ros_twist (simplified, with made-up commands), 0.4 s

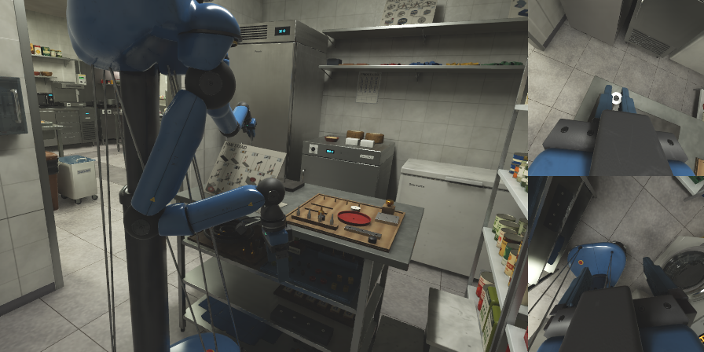R 268 -215 918, 15 0 -99, 8 -100 1, 94. L 348 943 1133, 36 57 -74, 88 -48 5, 17. Base. Camera 74 -943 1383, 18 95 -26, 98 -18 5

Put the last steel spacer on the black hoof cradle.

right_twist: {linear: {x: 0.000, y: 0.000, z: 0.000}, angular: {x: 0.00, y: 0.00, z: 0.00}}
right_gripper: {position: 0.094}
left_twist: {linear: {x: 0.000, y: -0.001, z: -0.016}, angular: {x: 0.00, y: 0.00, z: 0.00}}
left_gripper: {position: 0.000}
cmd_vel: {linear: {x: 0.000, y: 0.000}, angular: {z: 0.000}}
